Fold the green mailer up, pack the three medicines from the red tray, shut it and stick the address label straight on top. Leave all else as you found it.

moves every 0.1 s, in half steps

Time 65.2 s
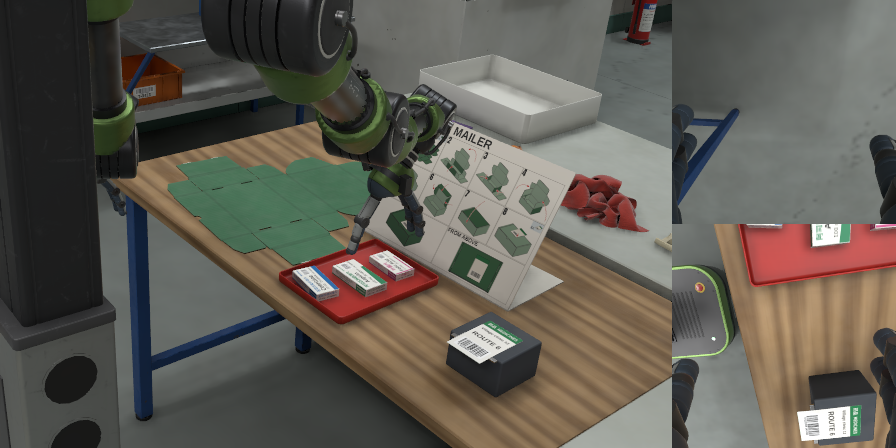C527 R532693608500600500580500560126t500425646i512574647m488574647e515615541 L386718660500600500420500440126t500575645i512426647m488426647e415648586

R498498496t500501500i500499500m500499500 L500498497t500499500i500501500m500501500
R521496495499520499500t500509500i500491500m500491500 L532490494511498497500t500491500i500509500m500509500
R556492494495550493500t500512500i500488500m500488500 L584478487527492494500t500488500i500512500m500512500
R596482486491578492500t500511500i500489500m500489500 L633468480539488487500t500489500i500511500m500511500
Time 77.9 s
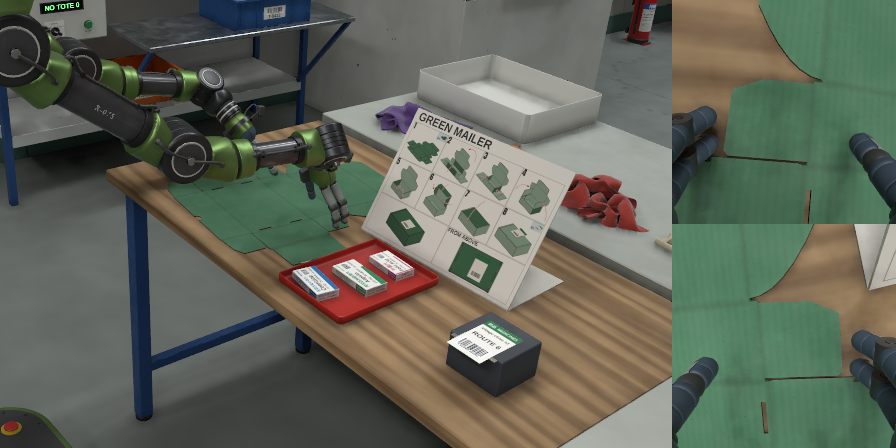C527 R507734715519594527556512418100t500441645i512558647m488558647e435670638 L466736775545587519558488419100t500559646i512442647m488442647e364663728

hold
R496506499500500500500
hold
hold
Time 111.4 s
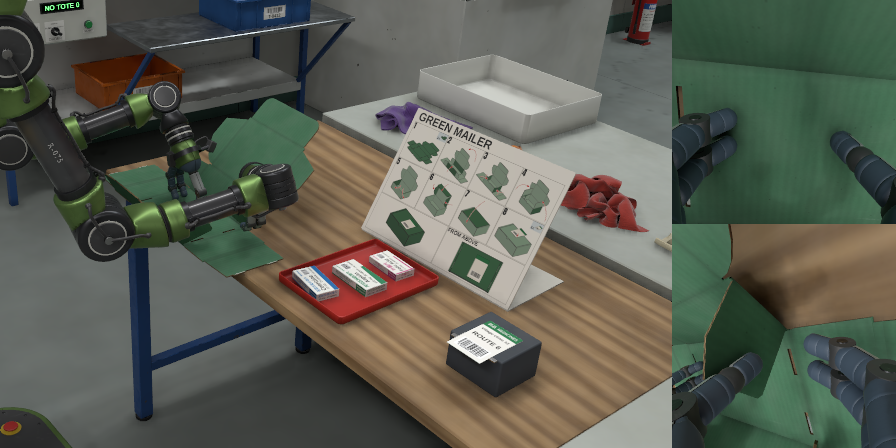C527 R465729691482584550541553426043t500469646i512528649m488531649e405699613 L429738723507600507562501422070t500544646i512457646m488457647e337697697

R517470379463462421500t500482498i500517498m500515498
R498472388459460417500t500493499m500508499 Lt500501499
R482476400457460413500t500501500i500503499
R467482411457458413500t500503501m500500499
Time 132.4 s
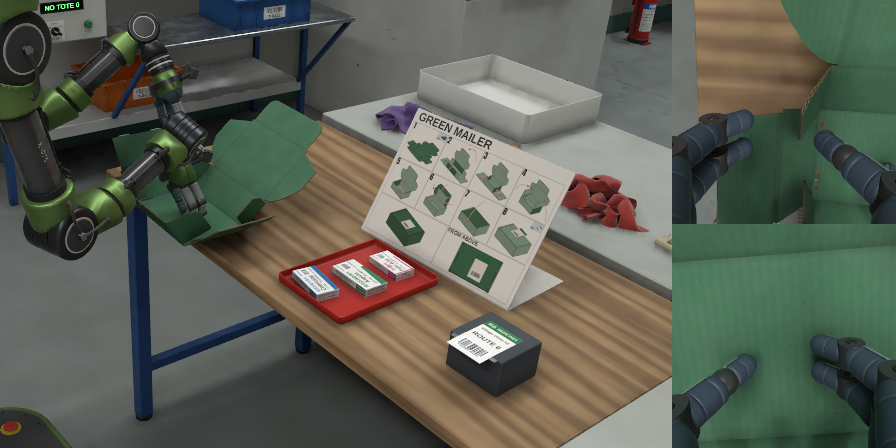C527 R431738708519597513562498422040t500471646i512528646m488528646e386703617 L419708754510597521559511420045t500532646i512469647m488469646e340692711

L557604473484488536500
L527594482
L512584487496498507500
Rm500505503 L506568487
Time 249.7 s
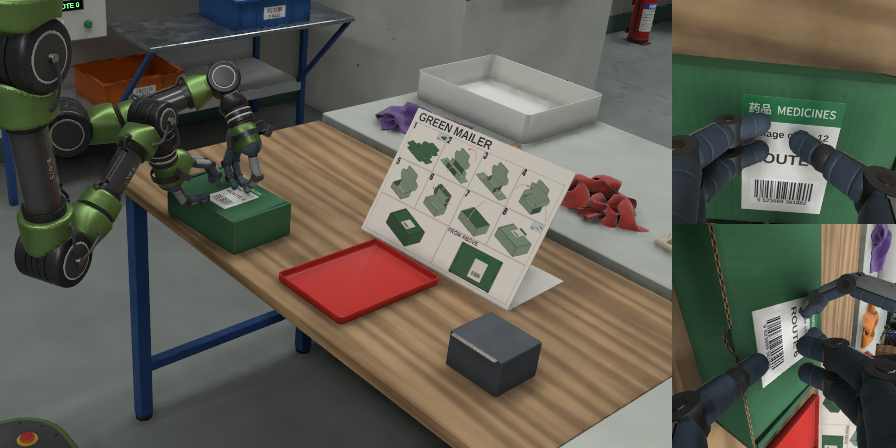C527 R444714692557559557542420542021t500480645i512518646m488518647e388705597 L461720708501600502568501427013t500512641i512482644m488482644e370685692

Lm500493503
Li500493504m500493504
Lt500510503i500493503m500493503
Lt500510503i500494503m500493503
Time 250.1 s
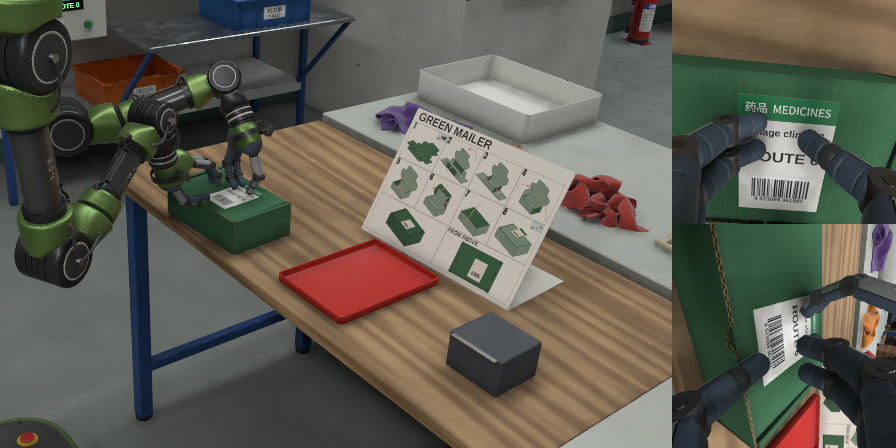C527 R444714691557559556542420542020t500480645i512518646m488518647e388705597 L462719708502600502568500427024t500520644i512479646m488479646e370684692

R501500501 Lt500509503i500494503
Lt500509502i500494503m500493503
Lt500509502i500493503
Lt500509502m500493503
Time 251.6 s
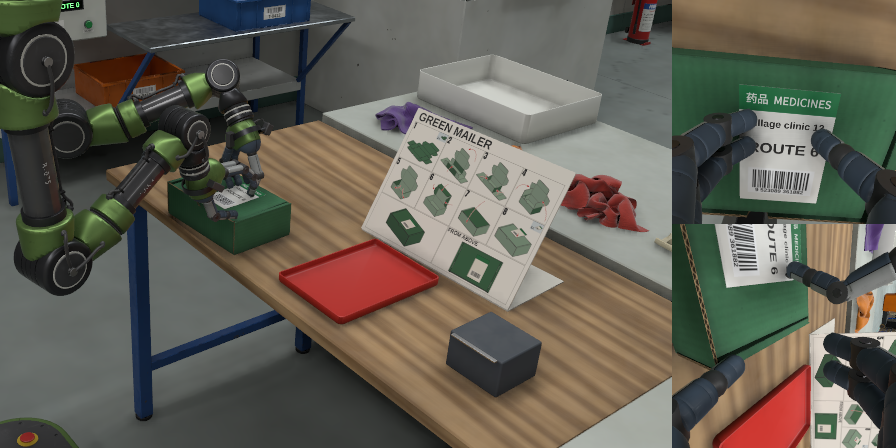C527 R465711674558557558540418540059t500461645i512538646m488537647e389705593 L460718706501600501568500427042t500530647i512471648m488470649e368686692

R653474401505502488500 L466514472t500495499i500505499m500505499
R642476410505502488500 L481520483t500495499i500507498m500506498
R623480422 L493518493m500506498
R590486444503502494500 Li500504499m500503499
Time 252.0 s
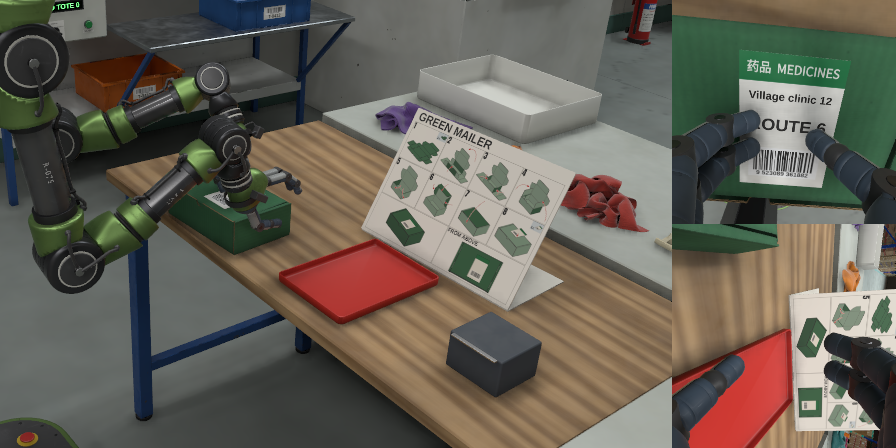C527 R488707661561552559536415538059t500461645i512538646m488538647e396705595 L456719703502600501568500427033t500525646i512474647m488475647e365689689

R553492467 Li500504500
R525496484 L493502496i500504500
L484486488i500505500
L470480476
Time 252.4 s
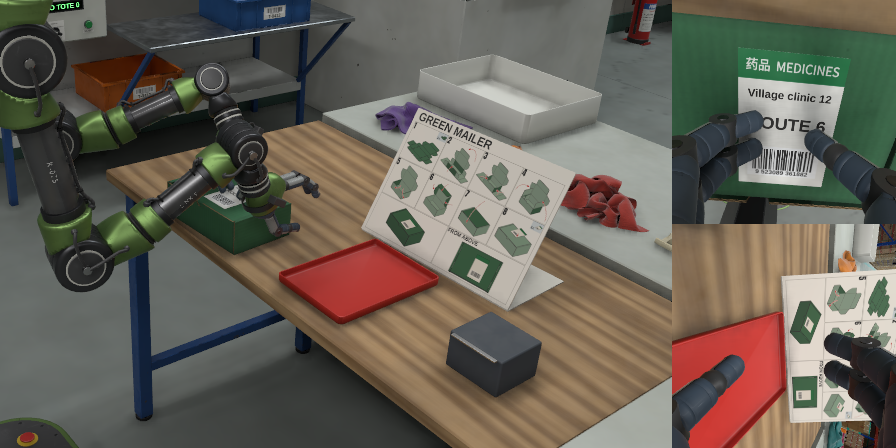C527 R494706656562551559536414537059t500461645i512538646m488538647e399704595 L456719702501600501568500427030t500524646i512477647m488477647e364689689

L457484461
L455498460i500499500
L464516471i500498500
L481522485
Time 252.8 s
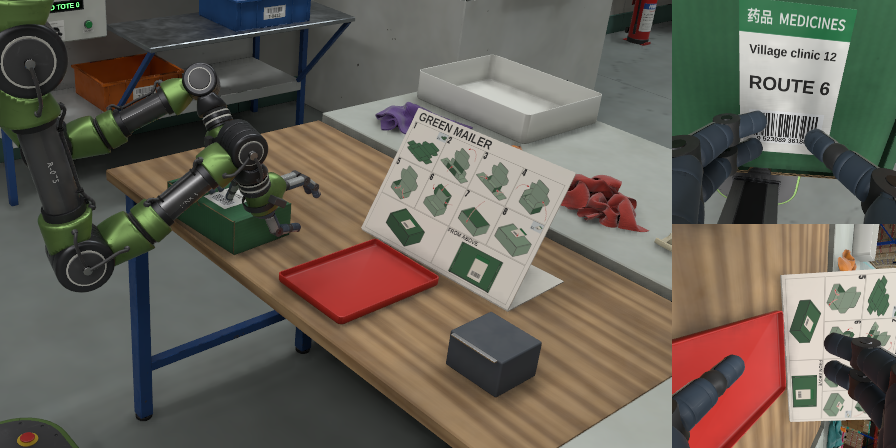C527 R495706656562551559535414537059t500461645i512538646m488538647e399704595 L450718697501600501568500427030t500524646i512478647m488477647e360693686

L491520495
L499512499
hold
L497494500
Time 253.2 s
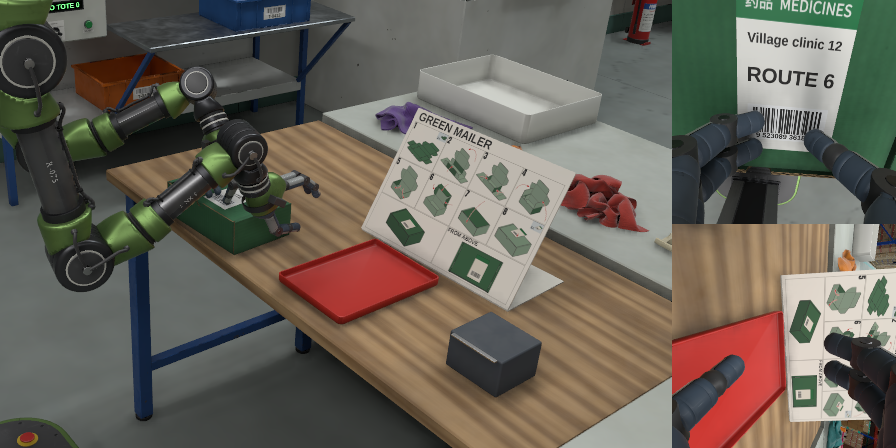C527 R494706656562551559535414537059t500461645i512538646m488538647e399704595 L449720696502600501568500427030t500524645i512477646m488477647e358693686

L497466500
L482436517501496499500
L458410543501494493500
L426408576501490487500
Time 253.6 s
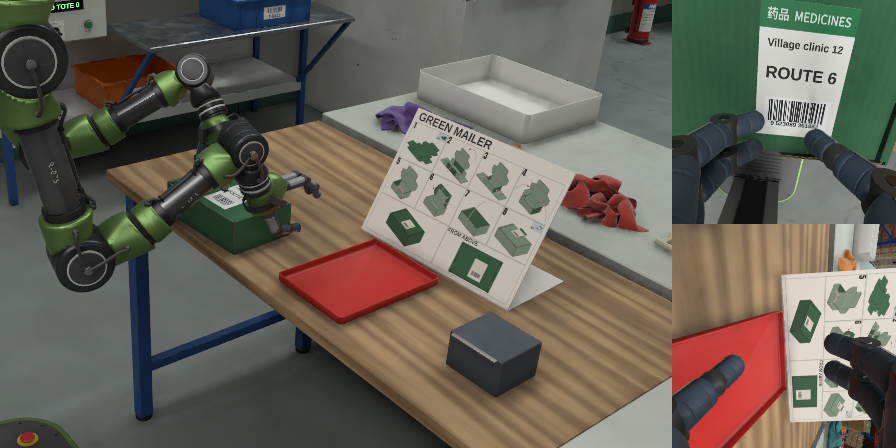C527 R495706656562551559536414537059t500461645i512538646m488538647e399704595 L447711699503600501570499428030t500524646i512477647m488477647e359693687

L399422603499488483500
L383436621499486483500
L377446629500486482500
L394458609501488484500
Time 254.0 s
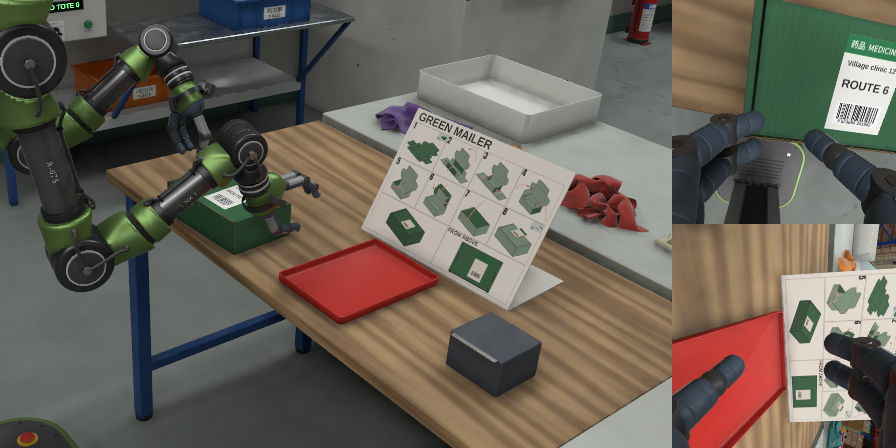C527 R494706657562551559535414537059t500461645i512538646m488538647e399704595 L430701717513599502574492433030t500524646i512477647m488477647e350696692

L427472572
hold
hold
hold
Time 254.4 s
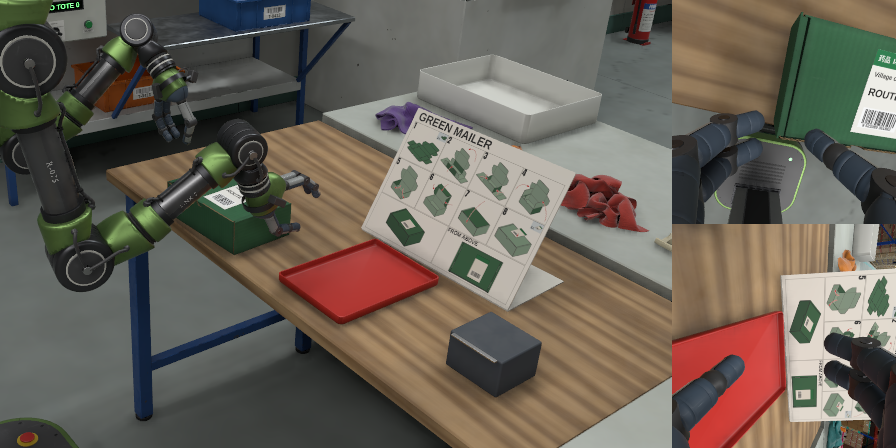C527 R495706657562551559535414537059t500461645i512538646m488538647e399704595 L424698723516599502575489435030t500524646i512477647m488477647e345698694

hold
hold
hold
hold
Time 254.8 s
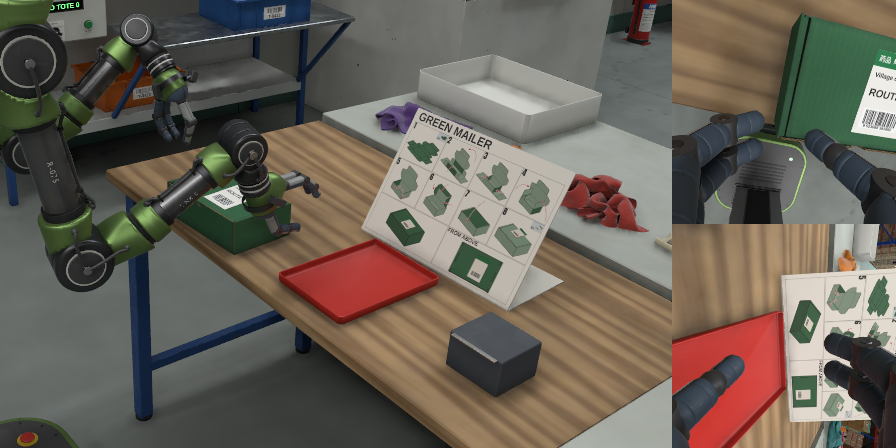C527 R495706657562551559535414537059t500461645i512538646m488538647e399704595 L423698723516599502575489435030t500524646i512477647m488477647e345698694

R497498497
hold
R496498499
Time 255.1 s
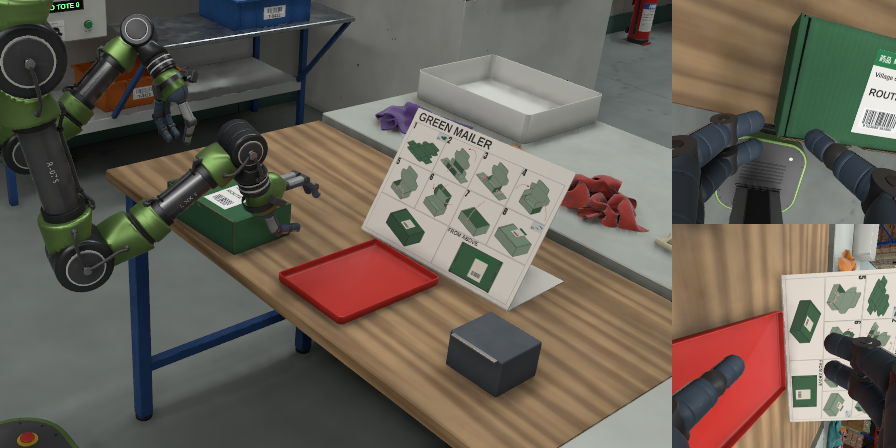C527 R494706656562551559535414537059t500461645i512538646m488538647e399704595 L424698723516599502575490435030t500524646i512477647m488477647e345698694

hold
R497498500
hold
R499498499
done
